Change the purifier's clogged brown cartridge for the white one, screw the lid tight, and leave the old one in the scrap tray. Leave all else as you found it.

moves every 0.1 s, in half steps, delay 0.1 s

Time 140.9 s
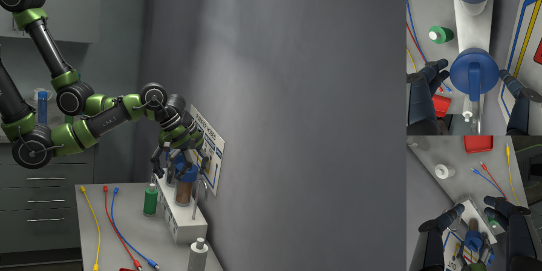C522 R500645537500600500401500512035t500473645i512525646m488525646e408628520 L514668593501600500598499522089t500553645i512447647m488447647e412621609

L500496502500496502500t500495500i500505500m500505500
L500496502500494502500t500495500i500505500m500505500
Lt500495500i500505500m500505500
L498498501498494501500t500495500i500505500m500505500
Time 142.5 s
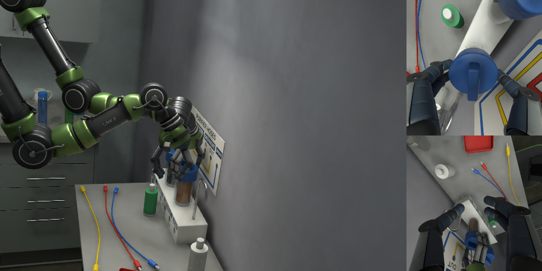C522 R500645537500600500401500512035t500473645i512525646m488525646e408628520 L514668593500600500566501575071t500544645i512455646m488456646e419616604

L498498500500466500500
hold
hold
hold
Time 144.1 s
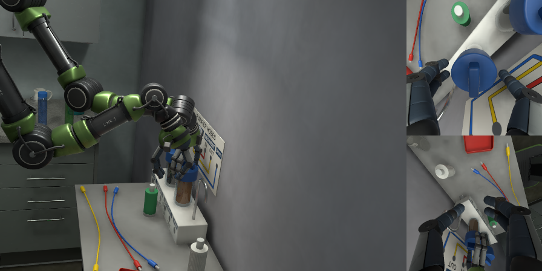C522 R500645537500600501401500512035t500473645i512525646m488525646e408628520 L512665594500600499562501579093t500556645i512446647m488446647e416618605

L445468505500550500500
L437480486500552500500
L430490474500552500500
R498498500 L429496470500552500500
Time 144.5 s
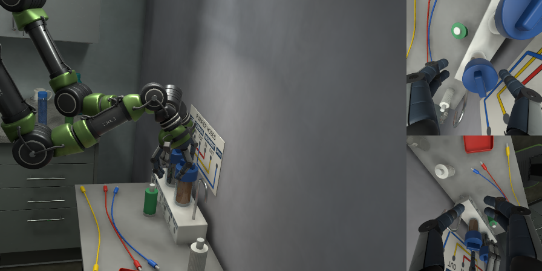C522 R500645537500600500401500512035t500473645i512525646m488525646e408628520 L503660595500600500581501559092t500555646i512446647m488446647e406624608

L438498460500552500500
L455498450500550500500
L490498442500546500500t500498500
L526498445500540500500
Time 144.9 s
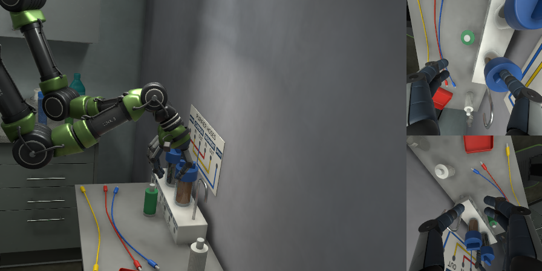C522 R500645537500600500401500512035t500473645i512525646m488525646e408628520 L494660589500600500594500535094t500557646i512446647m488446647e399628608

L562498468t500497500
L581498498
L570498540498506500500
L546498573t500503500
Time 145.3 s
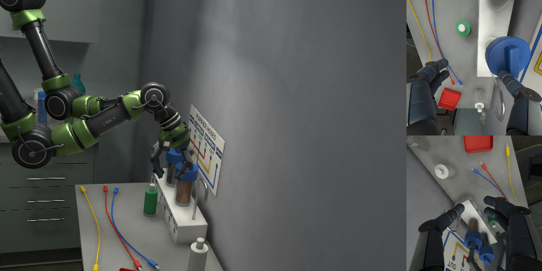C522 R500645537500600500401500512035t500473645i512525646m488525646e408628520 L503660584499600500598501522088t500552646i512446647m488446647e407624606

L499498588t500504499
L457498582
L422498549t500504499
L406498505
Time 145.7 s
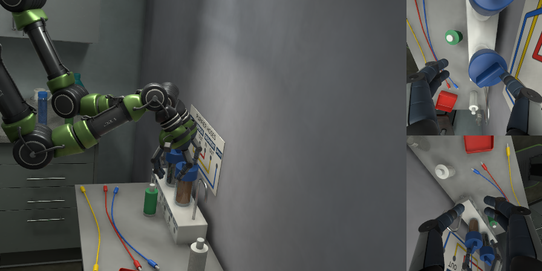C522 R501645537500600501401500512035t500473645i512525646m488525646e408628520 L504660596500600499598500521093t500556645i512446647m488446647e403627611

L420498455
L450498421t500497501
L500498409
L543498418t500495501
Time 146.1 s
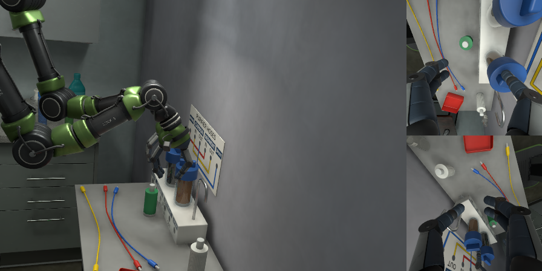C522 R500645537500600500401500512035t500473645i512525646m488525646e408628520 L493659591500600500598500521095t500558645i512446647m488446647e397629609

L577498455
L591496498t500499500
L575496546
L546496582
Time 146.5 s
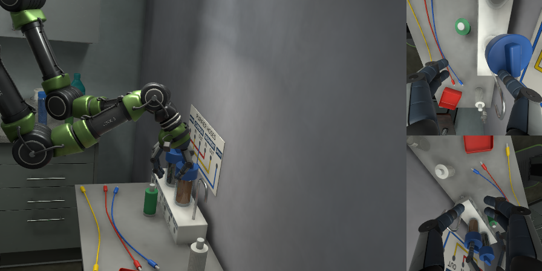C522 R500645537500600501401500512035t500473645i512525646m488525646e408628520 L504659584499600500598501521089t500552646i512446647m488446647e408623606

L495498594t500502500
L452496583t500502500
L417496545
L405496501
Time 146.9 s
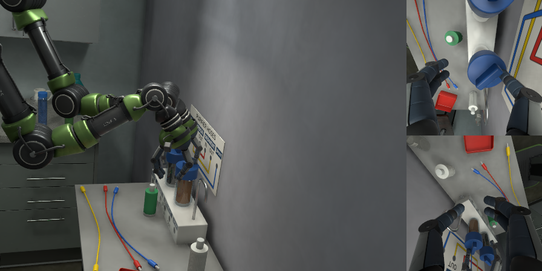C522 R500645537500600500401500512035t500473645i512525646m488525646e408628520 L504659597500600499598500521091t500554646i512446647m488446647e403626611

L421498453
L452498422
L500498409
L541500419
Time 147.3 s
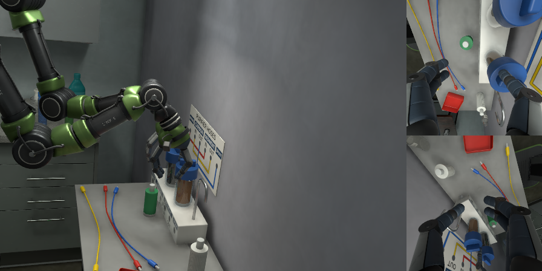C522 R500645537500600500401500512035t500473645i512525646m488525646e408628520 L493659590500600500598500521091t500555646i512446647m488446647e397629609

L574498459
L586498501500500500500
L572494533
L550492546
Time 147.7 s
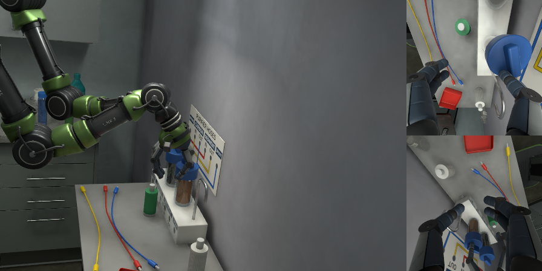C522 R500645537500600501401500512035t500473645i512525646m488525646e408628520 L504659584499600500598501521091t500555646i512446647m488446647e407623606

L547492536
L552494523
L542508523
L523522531
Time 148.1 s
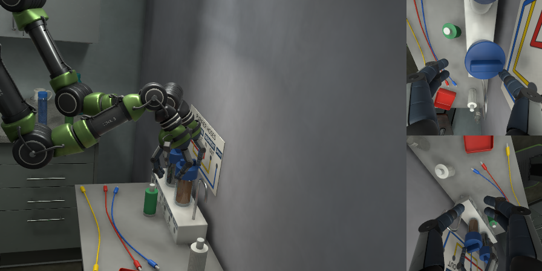C522 R500645537500600500401500512035t500473645i512525646m488525646e408628520 L512658589500600500598500521091t500555646i512446647m488446647e413620607

L505534528
L498538518
L498530510
hold
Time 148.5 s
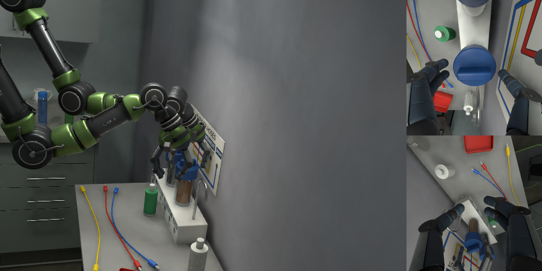C522 R500645537500600501401500512035t500473645i512525646m488525646e408628520 L514663593500600500598500521091t500554646i512446647m488446647e413621608

hold
hold
Lt500502500
Lt500502499
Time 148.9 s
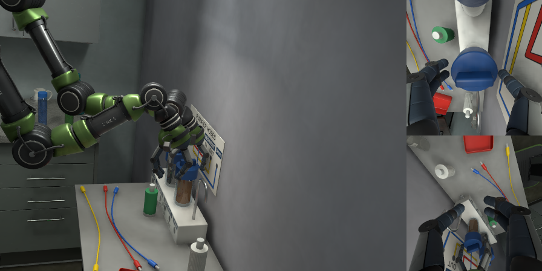C522 R500645537500600500401500512035t500473645i512525646m488525646e408628520 L514665593501600500598499521091t500554646i512446647m488446647e412621609

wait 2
L500502502500498502500t500496500i500504500m500504500
L500504502500496502500t500495500
Lt500495500i500504500m500504500
L498504501499494504500t500495500i500504500m500504500
Lt500495500i500504500m500504500
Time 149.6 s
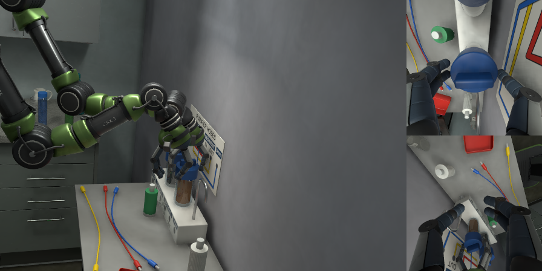C522 R500645537500600500401500512035t500473645i512525646m488525646e408628520 L514665593501600500598499522082t500549646i512450647m488450647e412621608

L498502500500494502500t500495500i500504500m500504500
L498500500500494502500t500501500i500505500m500504500
Lt500501500i500505500m500505500
L498500501500494502500t500499500i500500499m500500499
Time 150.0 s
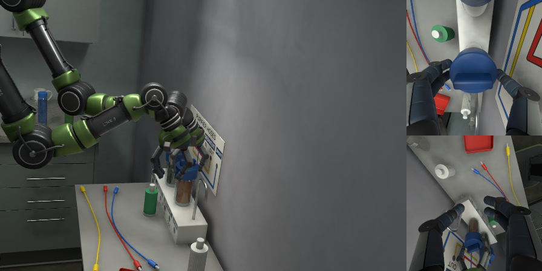C522 R500645537500600500401500512035t500473645i512525646m488525646e408628520 L514666593500600500597500525076t500547646i512454647m488453647e413621608

L498500501500492500500t500485499i500508500m500508500
L500498502500482500500t500472495i500517498m500517498
L498498500500468500500t500464491i500526497m500526497
L498498500500444500500
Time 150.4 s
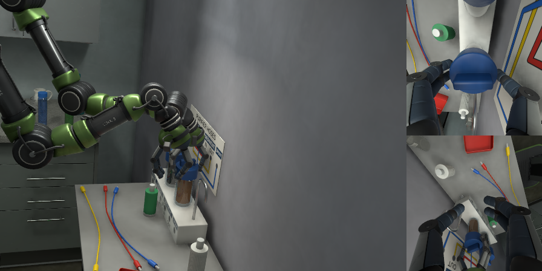C522 R500645537500600500401500512035t500473645i512525646m488525646e408628520 L514666593500600500595500531072t500544645i512455646m488455646e413620608

L498498501500424502500t500465491i500528496m500528496
L496498501500414502500
L496498499500414500500
L496498499500428500500
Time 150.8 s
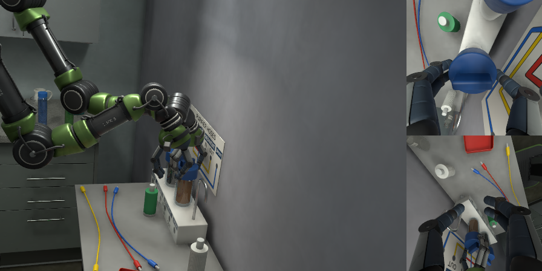C522 R500645537500600500401500512035t500473645i512525646m488525646e408628520 L514666593499600500577501564071t500543645i512455646m488454646e418617605

L498498500500446500500
L498496500500468500500
L498494500
L498492500
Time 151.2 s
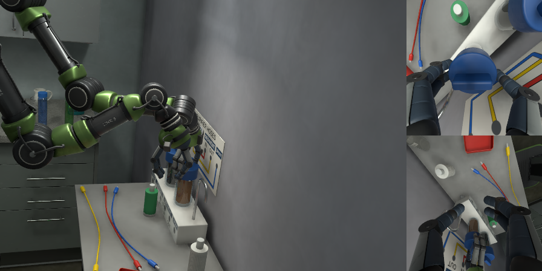C522 R500645537500600500401500512035t500473645i512525646m488525646e408628520 L514666593500600500556501583071t500543645i512455646m488454646e421614603

L498490500500498500500
hold
hold
hold
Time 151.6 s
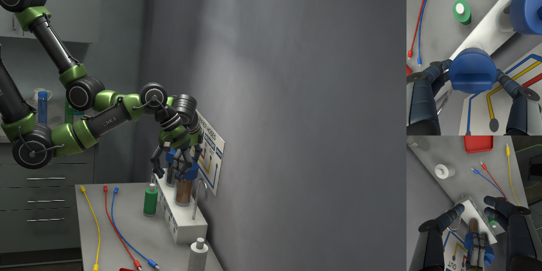C522 R500645537500600500401500512035t500473645i512525646m488525646e408628520 L514665593499600500554501584071t500543645i512455646m488454646e421614603

hold
hold
L496484499
L496468499
L496456501500504500500
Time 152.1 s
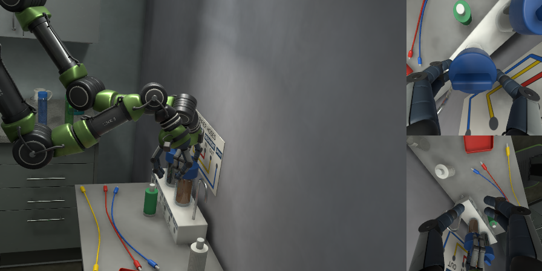C522 R500645537500600500401500512035t500473645i512525646m488525646e408628520 L514663593499600500554501584071t500543645i512455646m488454646e421613603

L494448507500508500500
L482442522500518500500
R497498503 L465440543500528500500
R500500515500502500500 L444442568500536500500
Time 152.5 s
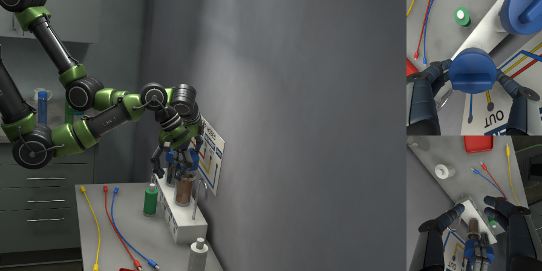C522 R500645537500600501401500512035t500473645i512525646m488525646e408628520 L512655595499600500561501579071t500543645i512455646m488454646e419615604

R502500532500506500500 L429446587500540500500
R510504558500510500500 L417454603500538500500
R518506585500516500500 L413462610500536500500
R524508609500520500500 L412472614500534500500
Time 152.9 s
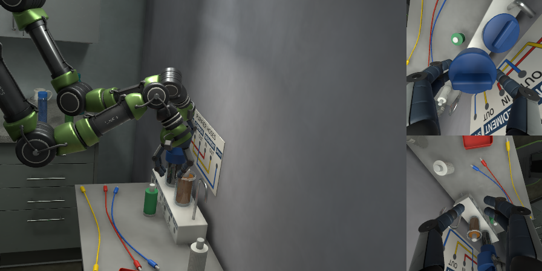C522 R502646544500600501401499517035t500473645i512525646m488525646e410626523 L500647610500600499576501565071t500543645i512455646m488454646e408624612

R527510624500522500500 L412478614500532500500
R529510631499522498500 L415484611502530500500
R528510635499524498500 L421488602502528500500
R528510635500524498500 L436492583502522500500
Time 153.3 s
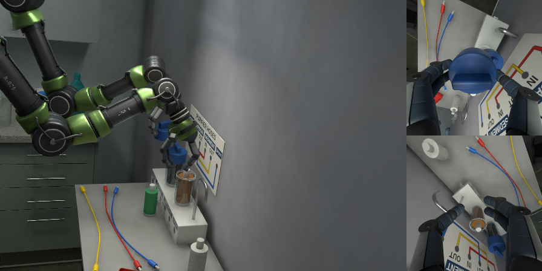C522 R507648564500600500404500528035t500473645i512525646m488525646e416621533 L488645627500600500586500552071t500543645i512455646m488454646e396630619

R529510633500524498500 L452494560500516500500
R528510627500522500500 L470496536
R527508616500520500500
R518506591500516498500
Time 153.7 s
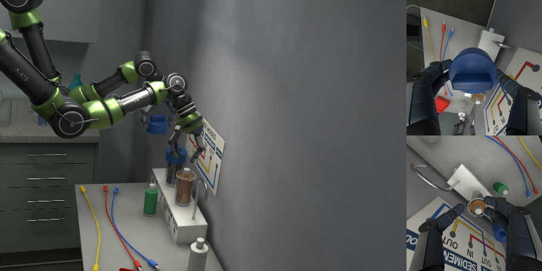C522 R511650584499600500408500540035t500473645i512525646m488525646e424611545 L482644635500600500589500546071t500543645i512455646m488454646e391632622

R511504563500512498500
R505502536
R501498519
R500498508502502500500
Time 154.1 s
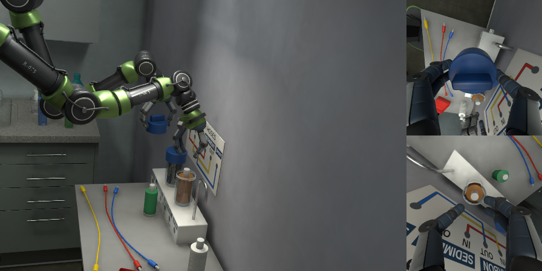C522 R513651593500600499411500545035t500473645i512525646m488525646e427605551 L482644636500600500589500546071t500543645i512455646m488454646e391632622

hold
hold
hold
hold
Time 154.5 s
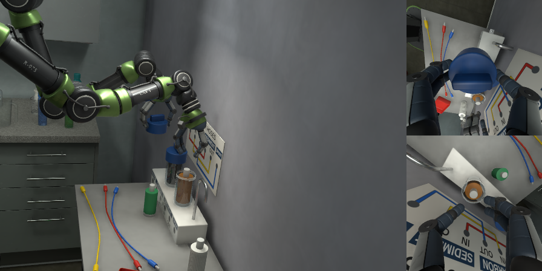C522 R513650593500600500411500545035t500473645i512525646m488525646e428604551 L482644636500600500589500546071t500543645i512455646m488454646e391632622

hold
hold
hold
R497498495 L497498495
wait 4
R497512497t500501500
R499528496t500509498i500494499m500494499
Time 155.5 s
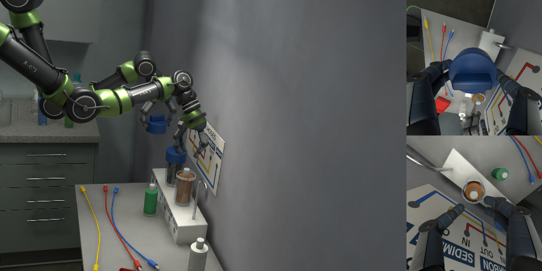C522 R513650593500600500411500545035t500473645i512525646m488525646e427604551 L482644635500600500589500546071t500543645i512455646m488454646e391632622

R499548496t500503500i500497500m500497500
R500562494t500507498i500494499m500494499
R498564493t500517494i500486496m500486496
R497560495t500504500i500497500m500497500
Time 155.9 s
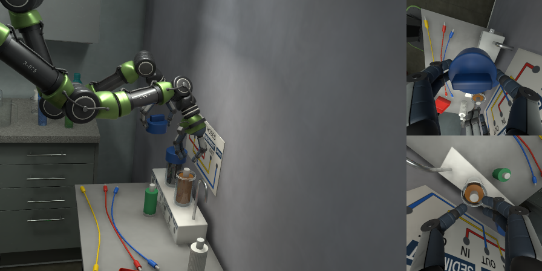C522 R514658593499600500411499545023t500480644i512521646m488521646e427605550 L482644635500600500589500546071t500543645i512455646m488454646e391632622

R499550496500500498500t500509497i500493498m500493498
R499540498t500490504i500507503m500507503
R497526497t500491503i500506502m500506502
R497516497t500488504i500506502
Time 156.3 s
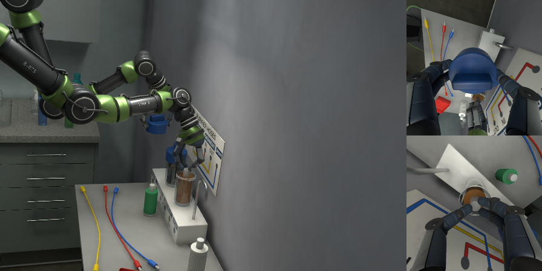C522 R514665593500600500411500545013t500486643i512517645m488517645e427605550 L481644635500600500589500546071t500543645i512455646m488454646e391632622

Rt500492502
Rt500498500
hold
Rt500501500
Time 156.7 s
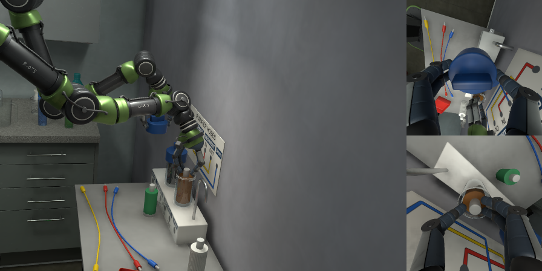C522 R514667592500600500411500545025t500478646i512520647m488521647e427605550 L482644635500600500589500546071t500543645i512455646m488454646e391632622

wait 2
R499498498500502500500t500508500i500495500m500492500
R499500498t500505500m500490500
R499500498500504500500t500505500i500495500m500495500
R497500497500504500500t500503500i500495500m500500499
R497500497500504500500t500501500i500495500
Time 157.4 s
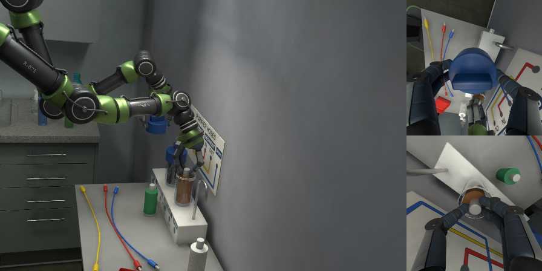C522 R514668592500600500411500546016t500483646i512516647m488516647e427605551 L481644635500600500589500546071t500543645i512455646m488454646e391632622

R497500497500504500500t500506498i500497499m500494498
R497500497500504500500t500517492i500489495m500485495
R497498497500504500500t500523489i500485493m500480493
R497490497500504500500
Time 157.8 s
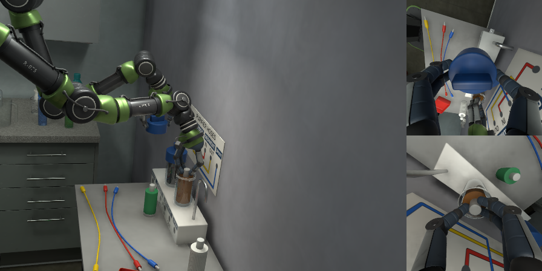C522 R514668592500600500412500548012t500485645i512513646m488515646e428604551 L482644635500600500589500546071t500543645i512455646m488454646e391632622

R497480497t500522489i500485493m500481492
R497466497t500525487i500483493m500478491
R499446498t500527484i500481491m500476489
R499420498t500528483i500480490m500475488
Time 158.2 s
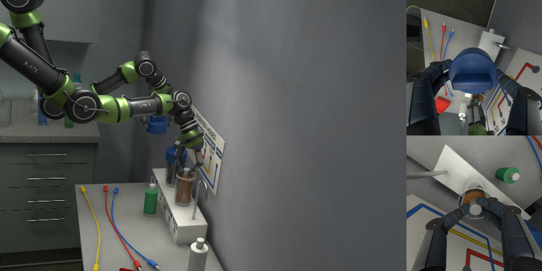C522 R514666592499600500413500550010t500485645i512512646m488514646e427605551 L482644635500600500589501546071t500543645i512455646m488454646e391632622

R499398498t500528484
R499376498
R498370500
R496370499
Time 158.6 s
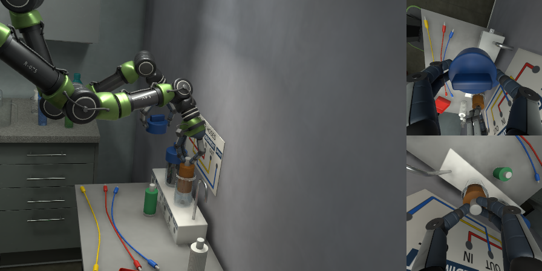C522 R514652592500600500413500550010t500486644i512512646m488514646e428604551 L482644635500600500589501546071t500543645i512455646m488454646e391632622

R495380497
R491398485
R485418469500498500500
R472448439
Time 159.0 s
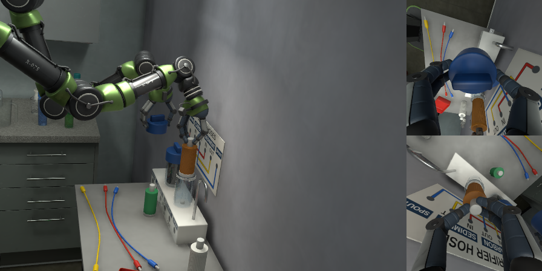C522 R514635592500600500413500550010t500486644i512512646m488515646e429602552 L482644635500600500589500546071t500543645i512455646m488454646e391632622

R458480411
R452500387
R447514373
R447522365500500502500
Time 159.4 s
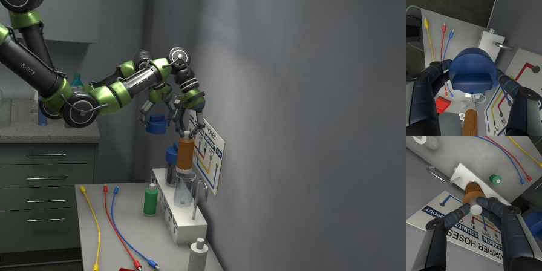C522 R508631579500600501413500549010t500486644i512512646m488515646e424611543 L482644635500600500589500546071t500543645i512455646m488454646e391632622

R447528365
R450532364501500504500
R453536365
R457538366
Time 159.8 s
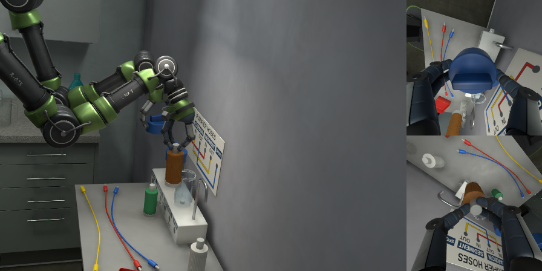C522 R500635558499600501413499549010t500486644i512512646m488515646e416622531 L481644635500600500589500546071t500543645i512455646m488454646e391632622

R459540366
R462540365500502502500
R462542365
R464544365501502502500
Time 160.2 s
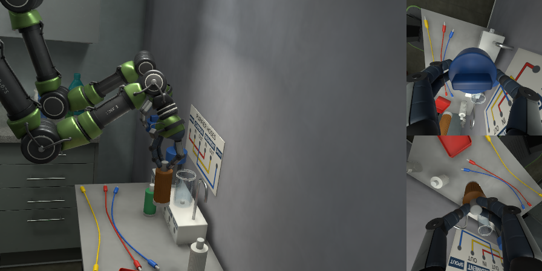C522 R495642537498600501413498549010t500486644i512512646m488515646e407628521 L482644635500600500589500546071t500543645i512455646m488454646e391632622

R466546366
R468548366
R471552367500502502500
R473554370
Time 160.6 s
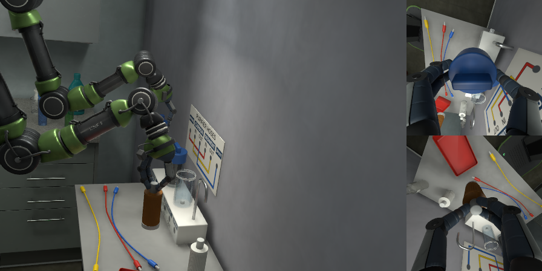C522 R490649516497600502413496550010t500486644i512512646m488515646e398632513 L482644635500600500589500546071t500543645i512455646m488454646e391632622

R474558372500504502500
R477562379
R480564392500504500500
R485558418500504500500
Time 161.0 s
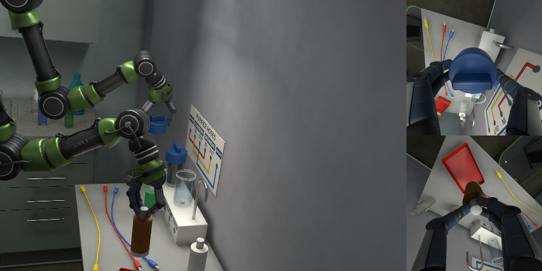C522 R486659496496600503414495551010t500486644i512512646m488515646e392634508 L482644635500600500589500546071t500543645i512455646m488454646e391632622

R488548448
R492532473t500526486m500474487
R495518488498502500500
hold
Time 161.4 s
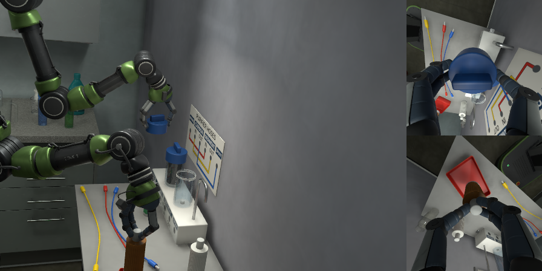C522 R485666488496600503415495552010t500486644i512512646m488515646e390634507 L482644635500600500589500546071t500543645i512455646m488454646e391632622

hold
hold
R500508502
R500522502502500499500
